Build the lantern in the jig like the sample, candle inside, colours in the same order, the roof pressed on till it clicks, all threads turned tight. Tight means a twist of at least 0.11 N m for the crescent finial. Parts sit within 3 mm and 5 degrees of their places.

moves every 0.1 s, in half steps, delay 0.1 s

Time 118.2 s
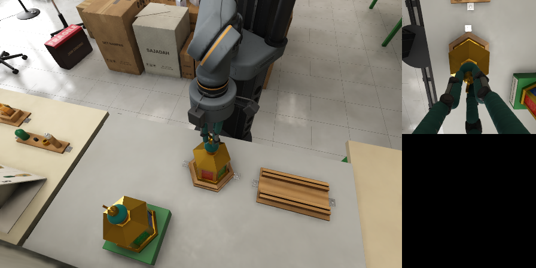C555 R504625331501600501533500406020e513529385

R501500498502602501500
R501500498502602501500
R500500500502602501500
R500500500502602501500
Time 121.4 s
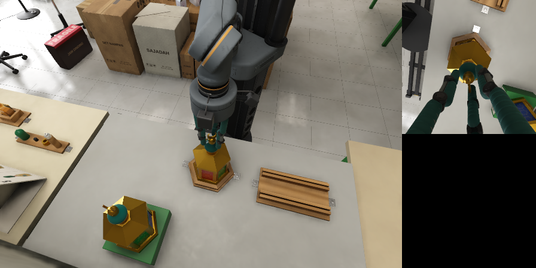C555 R504625331500600501575500434035e513529385

R499500502498396499500
R498500499498394499500
R498500499500394500500
R500500500500396500500
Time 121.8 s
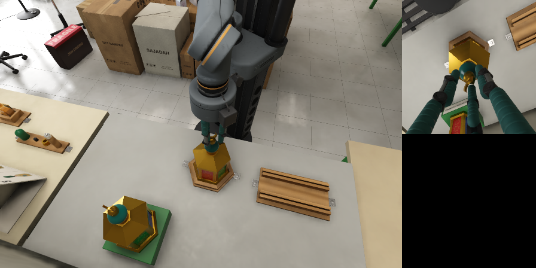C555 R503625331500600500600500510035e509528386

R502500501498396499500
R500500500498394499500
R500500500500394500500
R500500500500394500500
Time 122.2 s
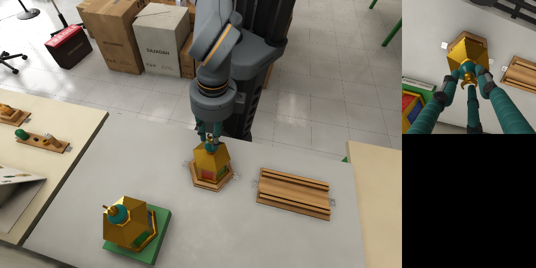C555 R504625331500600500562500579035e507529386

R500500500498400499500
R500500500498418499500
R500500500500442500465
R500500500500470500500
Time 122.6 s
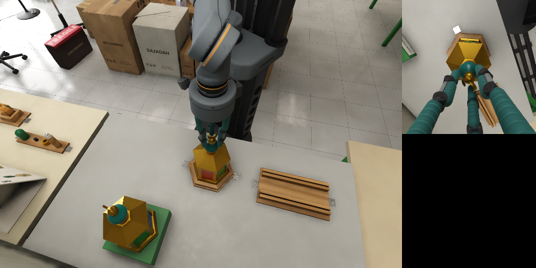C555 R504625331501600500493500600035e504530386

R500500500500494500500
R500500500500504500500
R500500500500508500500
R498500499500526500500
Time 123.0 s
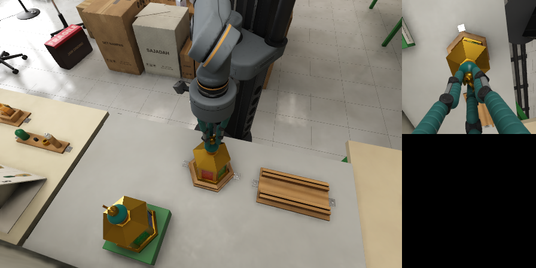C555 R504625331500600501481499598021e504530386

R498500499500548500500
R498500499500574500500
R498500499500594500500
R498500499500602500500e517496500
